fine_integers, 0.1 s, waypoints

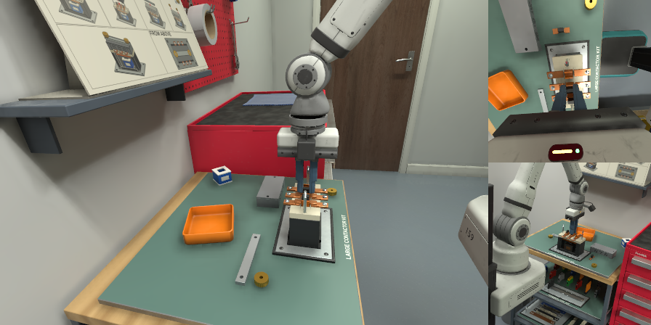R 474 -31 926, 0 0 -100, -100 -5 0, 13. Base. Camera 429 458 1199, 31 -86 -40, -95 -31 -7
47380,-3150,92559,22732,-21651,-37,1268,0,0,0

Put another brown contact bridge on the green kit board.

47393,-3148,93137,22696,-21708,-134,0,-2,0,0
